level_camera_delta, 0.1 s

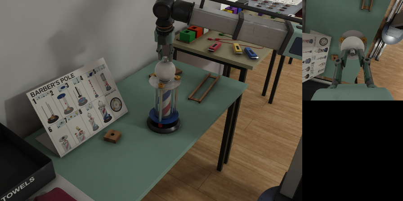R 62 535 1114, 7 97 21, 96 0 -29, 32. Base. Camera 893, 0 56 83, 100 0 0

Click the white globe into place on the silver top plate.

R500501501480500506500 B500500500
